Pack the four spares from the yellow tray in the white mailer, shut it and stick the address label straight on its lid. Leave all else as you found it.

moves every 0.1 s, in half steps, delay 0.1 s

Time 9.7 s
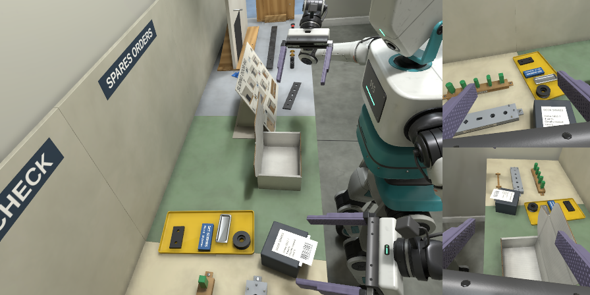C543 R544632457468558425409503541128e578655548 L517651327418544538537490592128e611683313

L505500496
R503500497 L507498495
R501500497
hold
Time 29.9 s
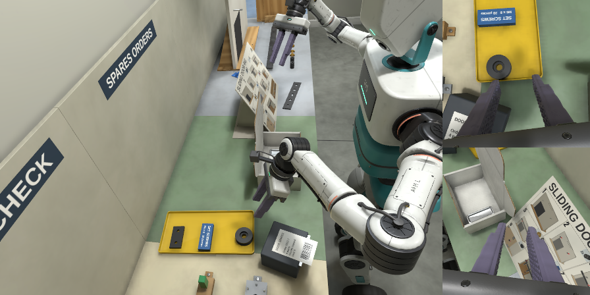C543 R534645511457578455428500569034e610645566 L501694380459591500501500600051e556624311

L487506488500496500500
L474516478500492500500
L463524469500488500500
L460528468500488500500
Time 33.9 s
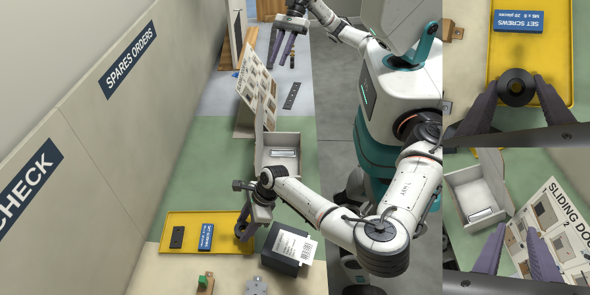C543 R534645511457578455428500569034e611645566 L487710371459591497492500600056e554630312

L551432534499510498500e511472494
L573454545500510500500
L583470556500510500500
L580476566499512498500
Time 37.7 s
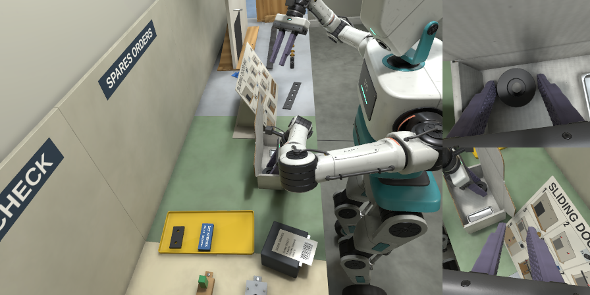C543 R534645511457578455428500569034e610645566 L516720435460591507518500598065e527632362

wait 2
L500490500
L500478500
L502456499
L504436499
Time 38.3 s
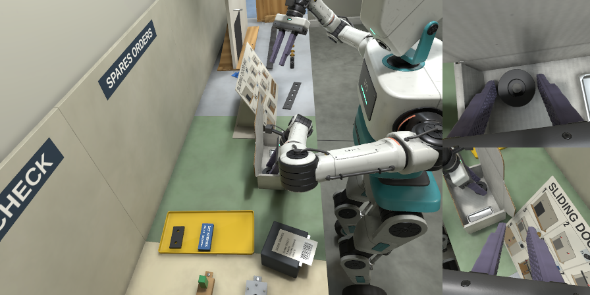C543 R534645511457578455428500569034e610645566 L516718435460591507518500598065e527631361

L506416498e507446491
L507402495500496500497
L509400478500486500500
L512408457500476500500
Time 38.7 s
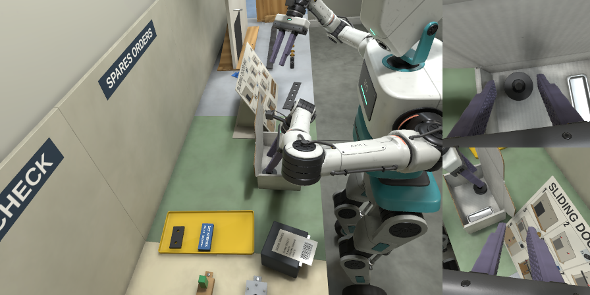C543 R534645511457578455428500569034e610645566 L517701435460591507517500599065e529620359

L508422441500468500500
L502436433500464500500
L494444427497462499500e523464459
L487448426497462499500
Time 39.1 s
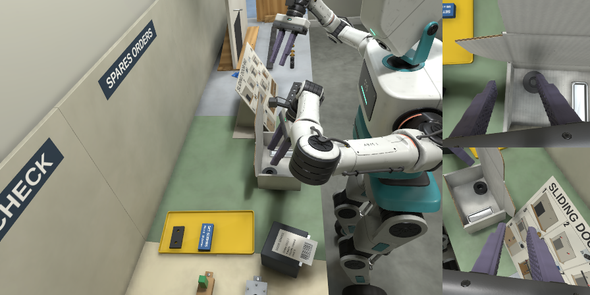C543 R534645511457578455428500569034e610645566 L519683423459591499495499600062e533612350

L480454424500462500500
L473460423500464500500
L465466424497464499500
L455470427497462499500
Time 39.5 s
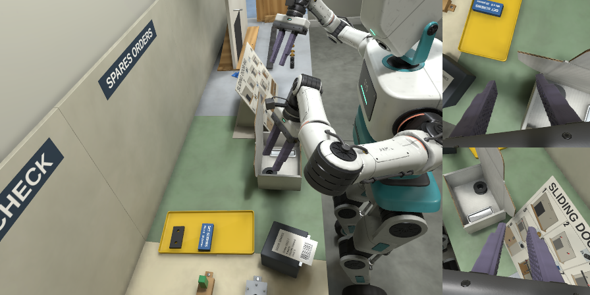C543 R534645511457578455428500569034e610645566 L515673406461591488468499595062e538607340

L446476431498462501500
L439484435498464501500
L434494444498464501500
L430500450500464500500e498502501
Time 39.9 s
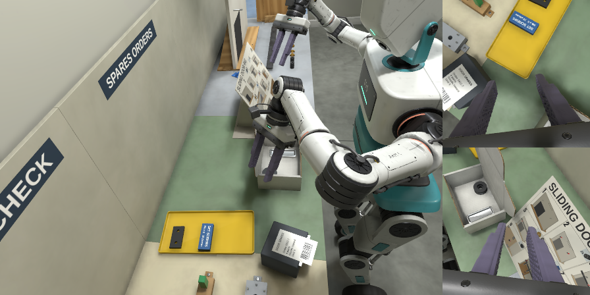C543 R534645511457578455428500569034e610645566 L504667391467592477443500582062e542608333

L426510457501464502500
L422516463499464503500
L420526470499464503500
L423532478499464503500
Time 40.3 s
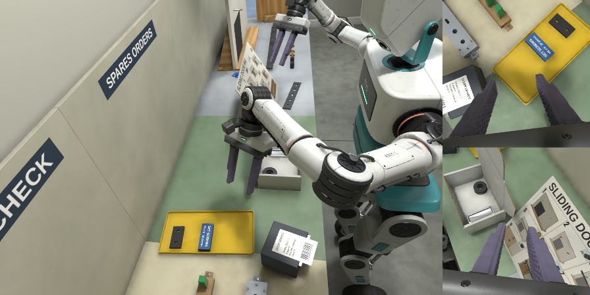C543 R534645511457578455428500569034e610645566 L488669381475592469422500563062e540609336

L427540483499464503500
L429546486499464503500
L433554491501464502500
L438562494501466502500
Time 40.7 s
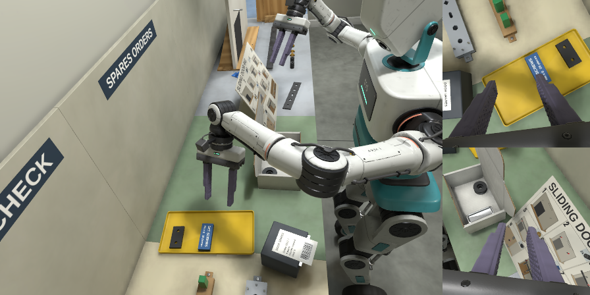C543 R534645511457578455428500569034e610645566 L472677376485591462408501539062e533614346

L445572495499468503500
L451578499499474503500
L464574501499484503500
L477564502499492503500
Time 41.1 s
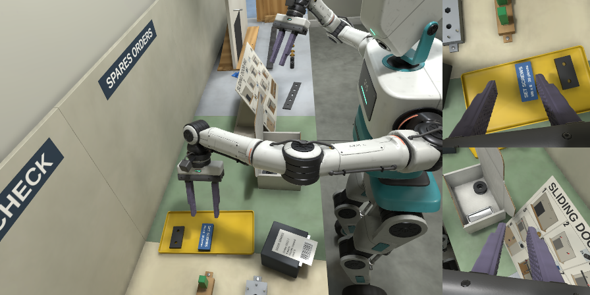C543 R534645511457578455428500569034e610645566 L460692374495591460401501515062e527625362

L488546502
L494528502
L498514501
hold
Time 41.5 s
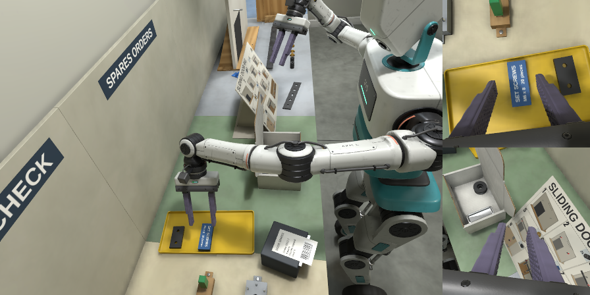C543 R534645511457578455428500569034e610645566 L457702374496591459401500511062e526631369

hold
hold
L499506498
L500516494
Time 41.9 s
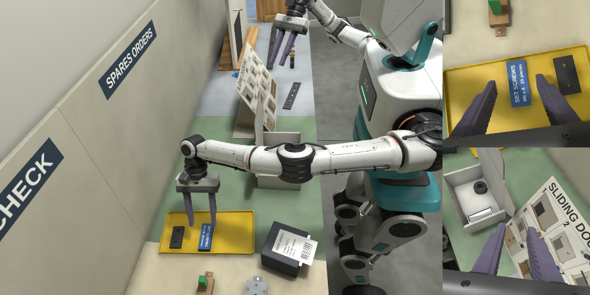C543 R534645511457578455428500569034e610645566 L457703374495591459401500511062e526632368

L498532490
L498546490
L499552492
L500550496
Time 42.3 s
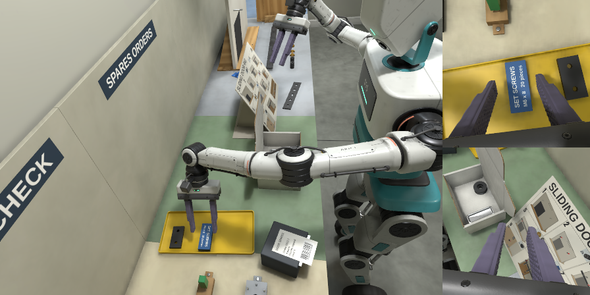C543 R534645511457578455428500569034e610645566 L456712372495591459401500511062e526637368

L500542500
L498532501
L500522500
L499512498
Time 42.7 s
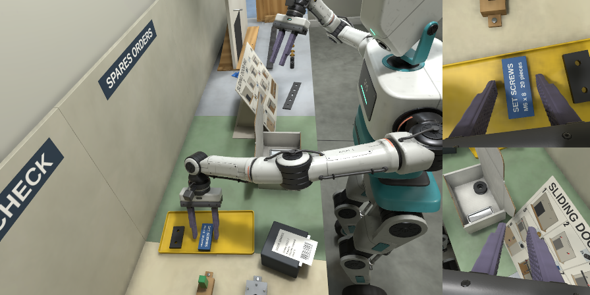C543 R534645511457578455428500569034e610645566 L456719372496591459401500511062e527640370

L500506500
hold
L500500500500500500474
L500500500
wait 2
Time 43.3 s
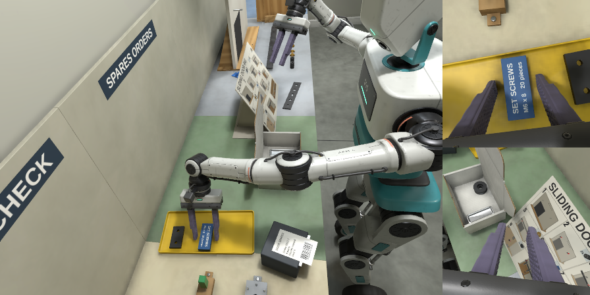C543 R534645511457578455428500569034e610645566 L456720372495591459401500511062e527641370

hold
hold
L500500500502500499496
hold
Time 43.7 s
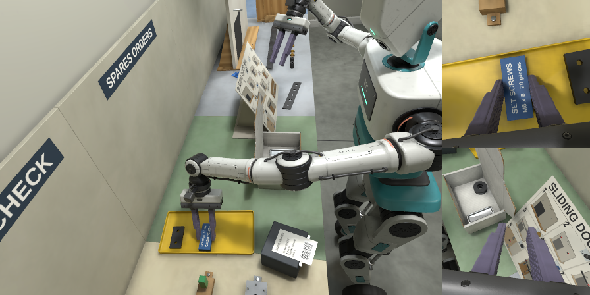C543 R534645511457578455428500569034e610645566 L456720372495591459401500511038e527641370

L500500500500500500500
hold
hold
L500490500
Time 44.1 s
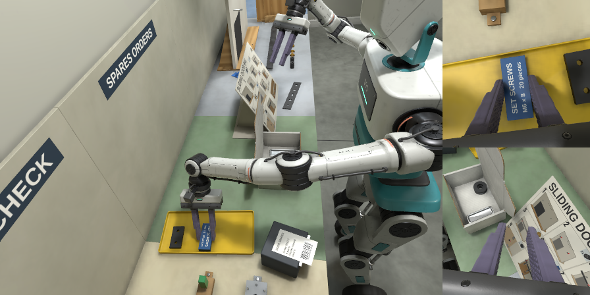C543 R534645511457578455428500569034e610645566 L456720372495591460401500511038e527641370

L500478500
L500456500500502500500
L503436501500506500500
L510418503500514500500
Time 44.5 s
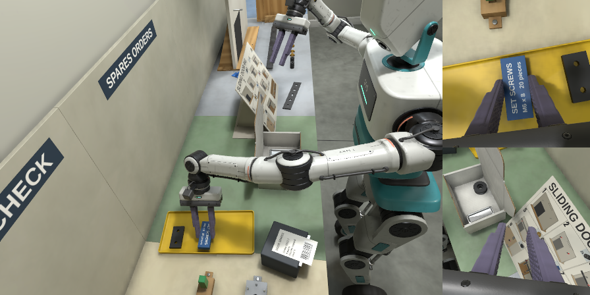C543 R534645511457578455428500569034e610645566 L456716372495591459401500512038e527638368

L519406504500524500500
L526400505502532499500
L533404507501534497500e523434436
L542410510499534498500
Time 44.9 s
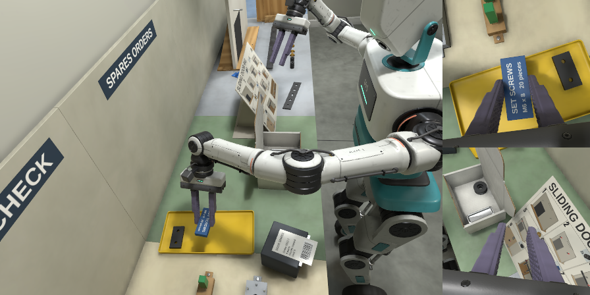C543 R534645511457578455428500569034e610645566 L460696373487591461404499529038e529625355

L552414513499536498500
L561420513499536498500
L566426516499536498500
L574436521499536498500
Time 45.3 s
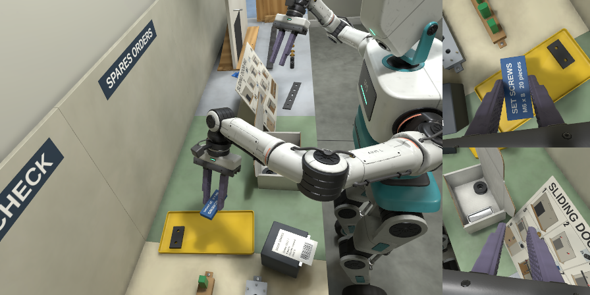C543 R534645511457578455428500569034e610645566 L473675376476591466417499556038e537612339

L581446527501536497500
L585456532499536498500
L587464538499536496500
L586476547499536496500e518478487
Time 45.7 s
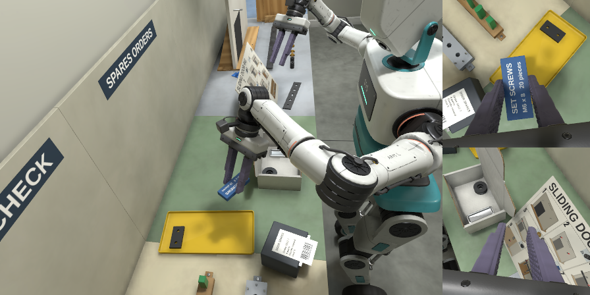C543 R534645511457578455428500569034e610645566 L490664382468591474436499577038e543607331

L586486553501534497500
L587496559501536497500
L582506565501536497500
L578516571501536497500
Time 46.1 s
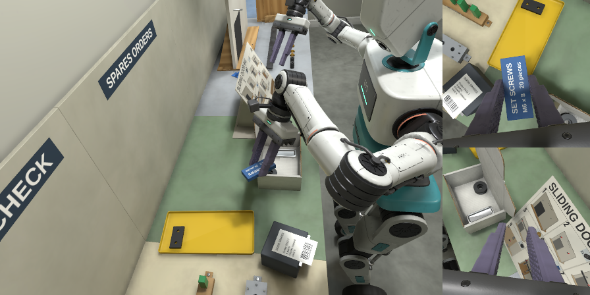C543 R534645511457578455428500569034e610646566 L506661392463591482456500590038e545604330

L572522578499536498500
L566530580499536498500
L561536582501536497500e474492557
L553540585501538497500e474496561
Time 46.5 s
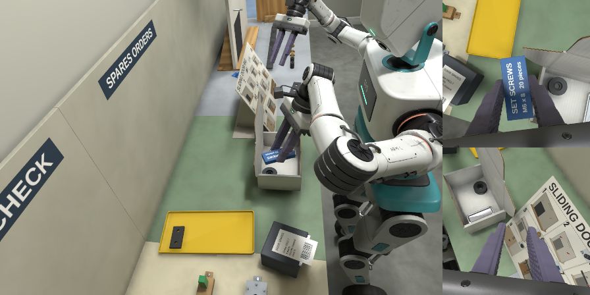C543 R534645511457578455428500569034e610646566 L522665408459591492481501598038e541602339

L547544585502538499500e473504570
L541550587502534499500e471512577
L535556587502528499500
L527560582502520499500
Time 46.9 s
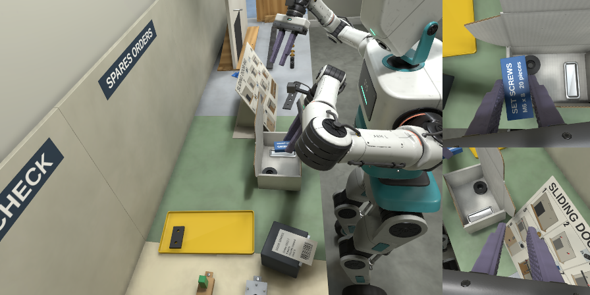C543 R534645511457578455428500569034e610645566 L533675427459591503509501600038e535602355

L517562575502510499500
L509558559
L503550542
L498536522
